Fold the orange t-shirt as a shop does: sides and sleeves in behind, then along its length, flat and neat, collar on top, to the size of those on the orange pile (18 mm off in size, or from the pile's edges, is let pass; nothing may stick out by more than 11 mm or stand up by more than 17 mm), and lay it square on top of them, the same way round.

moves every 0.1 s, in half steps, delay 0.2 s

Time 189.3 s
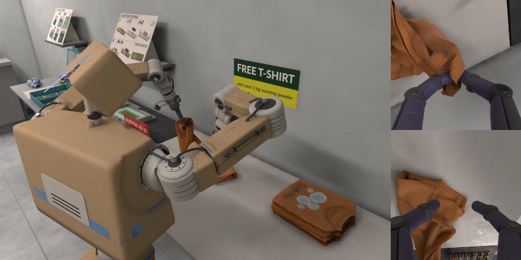C526 R510659500480596519421495440045t500469646i500531646e544584436 L476647580531591526474482595001t500510644i500493644e406579535

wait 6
R482504513503498501500
R466510529504494500500
R457514541505492501500
R453518546505492501500
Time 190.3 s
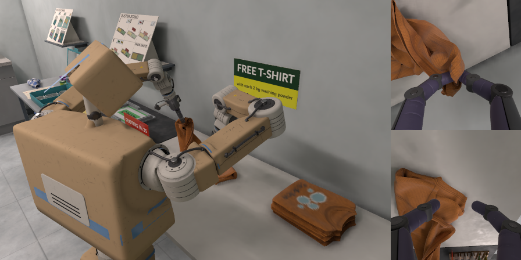C526 R508660502479596520421496439045t500469646i500531646e544585437 L476647579531591526474482595001t500510644i500493644e406578535

R449520548505492501500
R448522549508492502500e460516546
R450524550508492502500e460514542
R452524549508492502500e459518540
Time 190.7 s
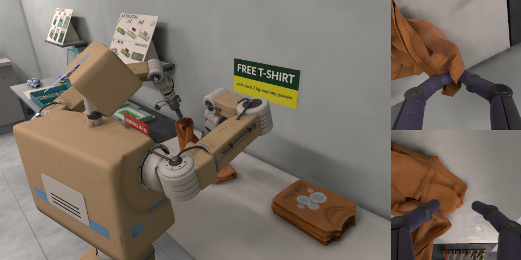C526 R498664512477595522425497434045t500469646i500531646e538588446 L476647580531591526474482595001t500510644i500493644e406579535

R454528545505494501500e457526541
R460528542505496501500
R464530537505496501500
R470530531
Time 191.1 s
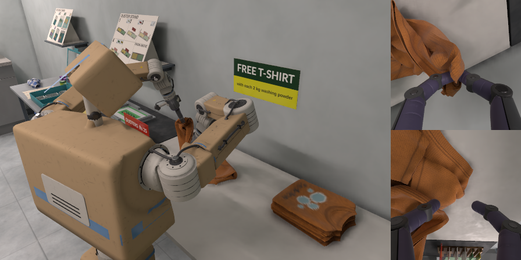C526 R489670522474594524429498430045t500469646i500531646e529591455 L476647580532591526474482595001t500510644i500493644e406579535

R476530526
R483530522
R487532517
R489530513
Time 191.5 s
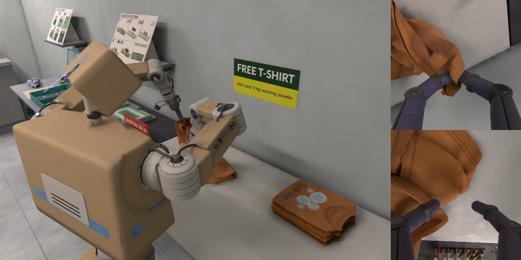C526 R483677529473593525430499429045t500469646i500531646e521596461 L476647580532591526474482595001t500510644i500493644e406578535

R492528507
R497526502502500499500
R499524498
R501520497
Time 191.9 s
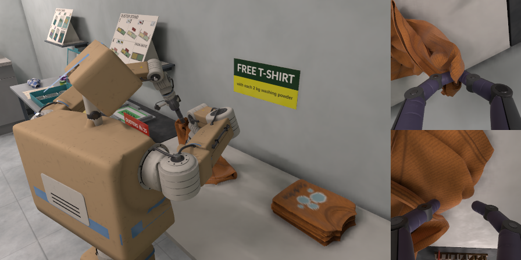C526 R481684532473593525430499429045t500469646i500531646e516601464 L476647580532591526474482595001t500510644i500493644e406578535

R500518496
R500514496
R499510498
R499508498
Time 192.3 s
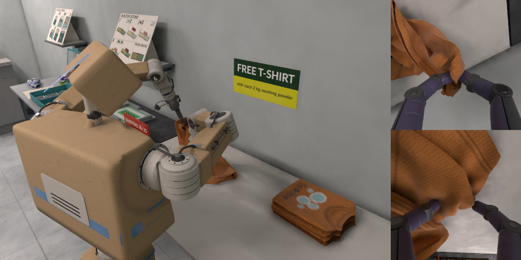C526 R481688532473593525430500429045t500469646i500531646e515604464 L476647580532591526474482595001t500510644i500493644e406578535

R500506496
hold
Rt500498501
hold
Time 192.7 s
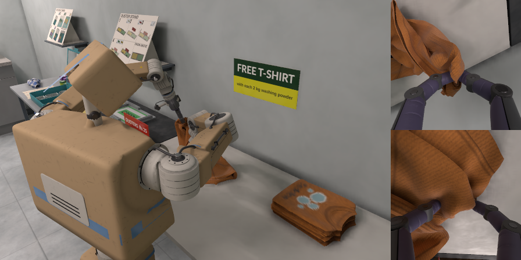C526 R481689533474593526430500429044t500470645i500531646e515605464 L476647580532591526474482595001t500510644i500493644e406578535

Rt500504501i500495500
Rt500503500i500494499
Rt500515496i500477493
R497506495t500526490i500464484
Rt500529489i500463482
Rt500522491i500472486
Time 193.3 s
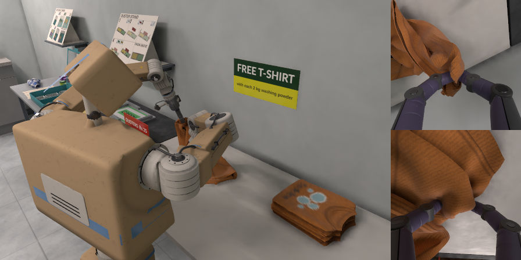C526 R481689533474593527430501429033t500474645i500524645e515605464 L476648580532591526474482595001t500510644i500493644e406579535

Rt500517494i500479491
Rt500514495i500482493
Rt500511497i500486495
Rt500508499i500491498
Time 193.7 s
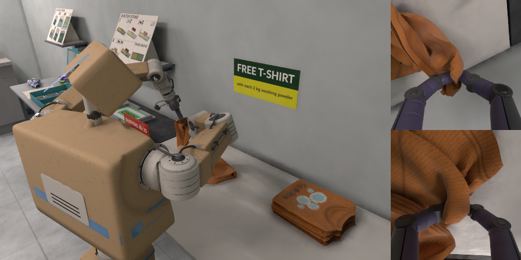C526 R481690533474593526430500429004t500488642i500508641e515606464 L476647580532591526474482595001t500510644i500493644e406578535

Rt500504500i500495500
Rt500502500i500498501
Rt500501500i500499501
Rt500500501i500500501
Ri500501501
Ri500499500
Rt500509497i500486495
Rt500518491i500473485
Rt500524487i500466478
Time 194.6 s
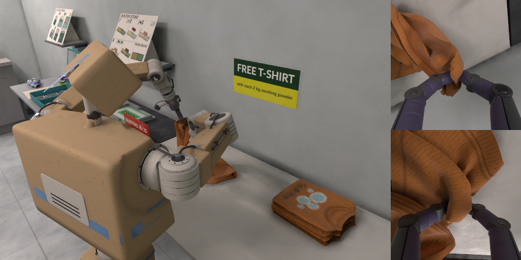C526 R481690533474593526430500429008t500487644i500512645e515606464 L476647580532591526474482595001t500510644i500493644e406579535

Rt500524487i500467479 Li500532479
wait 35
R498502492 L498496497
R498490492 L495492496497496499500
R499478491 L491486496495492499500
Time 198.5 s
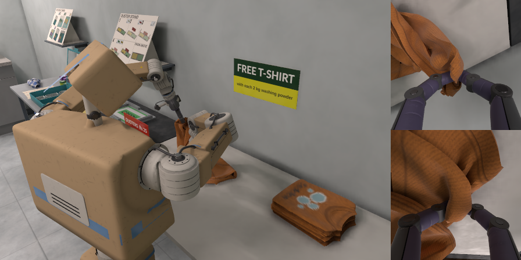C526 R481690533474593526430500429003t500489644i500509644e515606464 L476647580532591526474482595001t500510644i500493644e406578535

R504466491 L489482497494488497500
R505460488 L490480494494488497500
R505456488 L487480494492486498500
R505456488 L486480492492486498500
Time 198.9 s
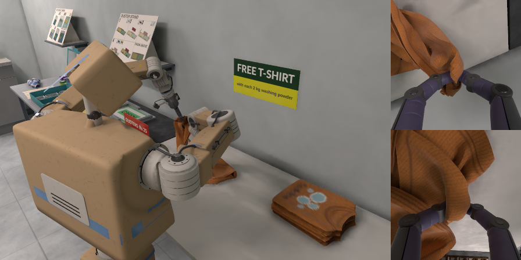C526 R481685532474593526430500429003t500490644i500509644e516603464 L475645580531592524468486594001t500510644i500493644e405578535

R505456485 L486478492491484496500
R504454484 L485476490489482497500
R508452482501500502500 L484476488489482497500
R508450482 L485476486489482497500
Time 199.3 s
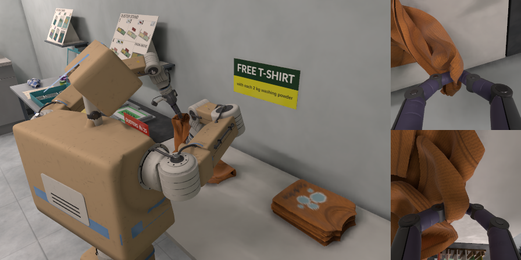C526 R482676530474593526430500429003t500490644i500509644e520598462 L472641579531593522458493590001t500510644i500493644e404576535

R510448481 L484474484489480497500
R509446479 L484472484489478497500
R509444476 L483468482488476495500e494480494
R510446473 L481468479486476496500e491476492
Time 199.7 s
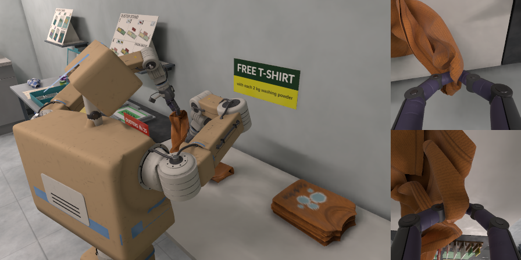C526 R484666526473593527430500429003t500490644i500509644e524592458 L469636577530593519445501584001t500510644i500493644e402574535

R513444471500498500500 L477468476486476496500e486476492
R514444469 L476466475486474496500e483478494
R517442465500498500500 L475462473484472496500e480476493
R516440463503498501500 L475462468484470496500e480476493
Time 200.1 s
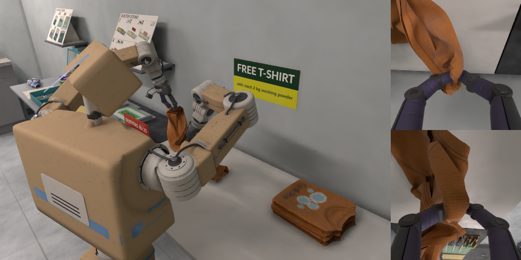C526 R487655521473592527430500428003t500490644i500509644e529585454 L466630573530594515432510572001t500510644i500493644e398568534

R516442460 L474462467484470496500e474476492
R517442458500498500500e518464464 L473462465484470496500e476476491
R519440457500498500500 L470462464482470497500e475476489
R517440458500498500500 L471462462482468497500e475476489
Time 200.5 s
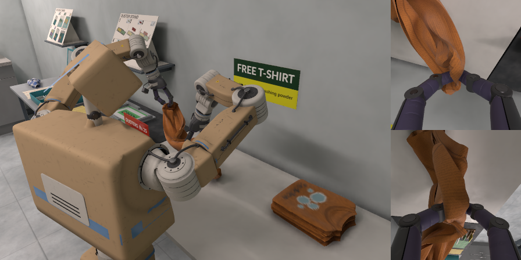C526 R490643514473592528431502428003t500490644i500509644e534579446 L461622567531594511419520554001t500510644i500493644e392562533

R517442458500496500500 L471462462482468497500e477476488
R515444459e509466460 L472464461481468499500e479476487
R514444460500496500500e505460458 L473466462481470499500e480478486
R514446460 L473466462481470499500e479478484
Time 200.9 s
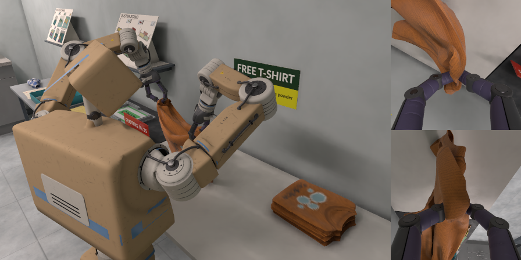C526 R494631505472592528432502426003t500490644i500509644e538572438 L455614560531595506409528531001t500510644i500493644e384557531

R514448460499498498500 L473466462481470499500t500477487e479482484
R512450461499498498500e496466461 L475468461482470501500e481480483
R511452463500496500500e493466460 L477470460482470501500e483482482
R511452463e495472464 L476470459482470501500e483482482
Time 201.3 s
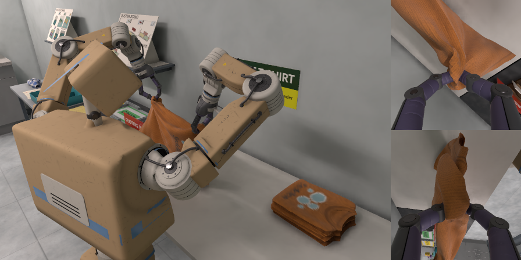C526 R497620497472592528433503425003t500490644i500509644e539564428 L450608552531595501405531506001t500510644i500493644e379552528

R510454462498496501500e493474467 L479470456482472501500e484482481
R508454463e490470467 L480472458483472503500e486482480
R509456464498496501500e488474468 L481474455483472503500e486484480
R509458464497496499500e486474469 L481474455483472503500e485486483
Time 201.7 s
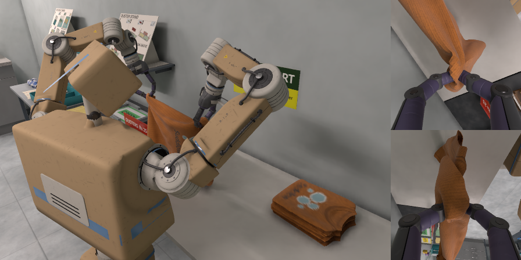C526 R500611490471592528435503424003t500490644i500509644e539558419 L445602543531595496406530482001t500510644i500493644e374548524

R508460465497496499500e483474471 L482474457483472503500e489490485
R507460468498496501500e484476472 L482476457481474504500e490490487
R507462468498496501500 L482476457484474505500e489490485
R507464468498496501500 L485478458484474505500e490490487
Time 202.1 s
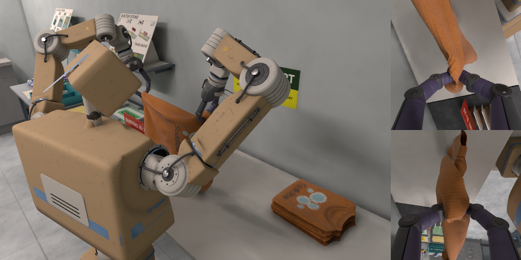C526 R502602483470592526437502422003t500490644i500509644e536552411 L442597535530595491412524460001t500510644i500493644e369545520

R505466469498496501500 L487478457484476505500
R505466469497496499500e478478478 L485480458484478505500
R505470472497496499500e475476477 L487482461487478505500e490492487
R503472473 L487482461487478505500
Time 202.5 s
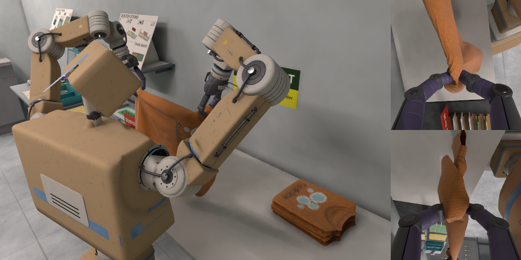C526 R504595476469592525439501421003t500490644i500509644e534549406 L439593526529595486420516442001t500510644i500493644e366543517

R503474473498498501500 L488482463487480505500
R505476476498496501500 L488484468489482504500
R501484486 L492490479492488502500
hold
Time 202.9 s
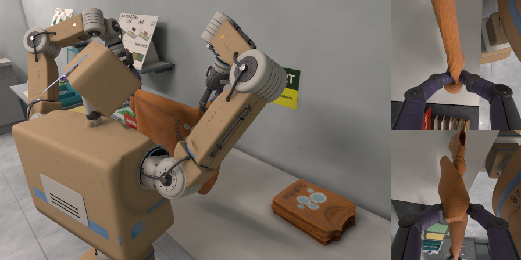C526 R505590471468592523441499419003t500490644i500510644e530545401 L436589518528594482430508429001t500510644i500493644e364542515

R498498497497500499500
R499498498
hold
hold
